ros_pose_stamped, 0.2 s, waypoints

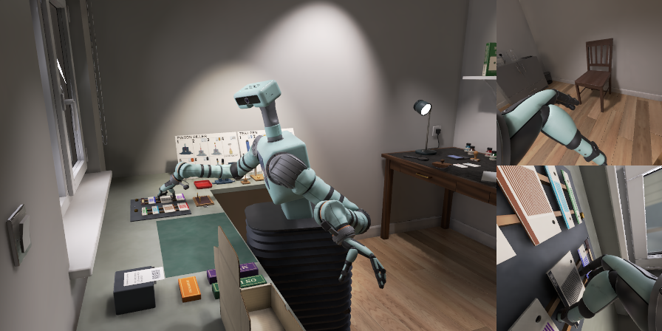R 591 -439 15, 9 -43 -90, 98 21 0, 45, tips 13 0 104, 12 78 105, 5 36 62. L -48 628 116, 23 52 -82, 91 -42 -2, 81, tips 13 10 103, 18 -89 104, 3 -90 105. Base. Camera 316 1463 649, -9 -97 -24, -100 9 -2
right_pose: {position: {x: 0.5910, y: -0.4393, z: 0.0149}, orientation: {x: 0.614, y: 0.757, z: -0.142, w: 0.175}}
right_gripper: {position: 0.0450}
right_thumb: {thumb_x: 0.0126, thumb_y: -0.0004, thumb_z: 0.1044}
right_index: {index_x: 0.0124, index_y: 0.0781, index_z: 0.1052}
right_middle: {middle_x: 0.0050, middle_y: 0.0364, middle_z: 0.0624}
left_pose: {position: {x: -0.0479, y: 0.6277, z: 0.1163}, orientation: {x: -0.807, y: -0.510, z: -0.247, w: 0.169}}
left_gripper: {position: 0.0806}
left_thumb: {thumb_x: 0.0127, thumb_y: 0.0103, thumb_z: 0.1033}
left_index: {index_x: 0.0178, index_y: -0.0890, index_z: 0.1043}
left_middle: {middle_x: 0.0034, middle_y: -0.0895, middle_z: 0.1052}
base: {forward: 0.0000, left: 0.0000, turn_left: 0.000}

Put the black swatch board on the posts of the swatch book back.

right_pose: {position: {x: 0.5909, y: -0.4395, z: 0.0151}, orientation: {x: 0.614, y: 0.756, z: -0.142, w: 0.176}}
right_gripper: {position: 0.0377}
right_thumb: {thumb_x: 0.0126, thumb_y: 0.0046, thumb_z: 0.1044}
right_index: {index_x: 0.0124, index_y: 0.0721, index_z: 0.1052}
right_middle: {middle_x: 0.0049, middle_y: 0.0371, middle_z: 0.0621}
left_pose: {position: {x: -0.0479, y: 0.6276, z: 0.1164}, orientation: {x: -0.807, y: -0.510, z: -0.247, w: 0.169}}
left_thumb: {thumb_x: 0.0127, thumb_y: 0.0102, thumb_z: 0.1033}
left_middle: {middle_x: 0.0034, middle_y: -0.0894, middle_z: 0.1053}
